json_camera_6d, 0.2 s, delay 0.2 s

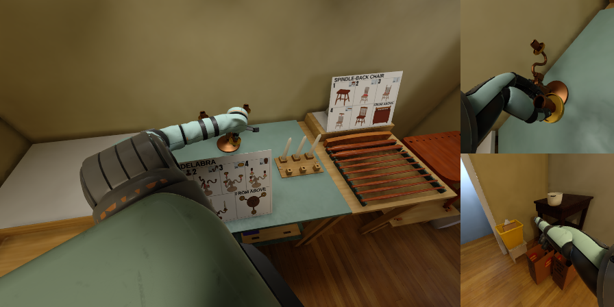R 648 656 34, 57 5 82, 65 58 -49, 0, tips 54 81 67, 19 68 88, 4 70 94. L 24 -83 830, -1 63 78, 9 78 -62, 24, tips 14 -20 105, 20 -57 105, 5 -56 106. Base. Head 54 50. Camera 786, 0 -64 -77
{"right": {"position": [0.648, 0.656, 0.034], "rotation": [0.502, -0.813, -0.297, 0.653, 0.581, -0.486], "gripper": 0.000, "thumb": [0.054, 0.081, 0.067], "index": [0.019, 0.068, 0.088], "middle": [0.004, 0.070, 0.094]}, "left": {"position": [0.024, -0.083, 0.830], "rotation": [0.996, -0.063, 0.067, 0.091, 0.777, -0.623], "gripper": 0.024, "thumb": [0.014, -0.020, 0.105], "index": [0.020, -0.057, 0.105], "middle": [0.005, -0.056, 0.106]}, "base": [0.000, 0.000, 0.000], "head": [0.943, 0.873]}

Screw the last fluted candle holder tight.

{"right": {"position": [0.648, 0.656, 0.035], "rotation": [0.503, -0.812, -0.295, 0.653, 0.581, -0.486], "gripper": 0.000, "thumb": [0.054, 0.081, 0.067], "index": [0.019, 0.068, 0.088], "middle": [0.004, 0.070, 0.094]}, "left": {"position": [0.024, -0.081, 0.829], "rotation": [0.720, 0.540, -0.436, -0.694, 0.553, -0.461], "gripper": 0.008, "thumb": [0.013, -0.030, 0.103], "index": [0.020, -0.052, 0.104], "middle": [0.005, -0.052, 0.104]}, "base": [0.000, 0.000, 0.000], "head": [0.942, 0.873]}
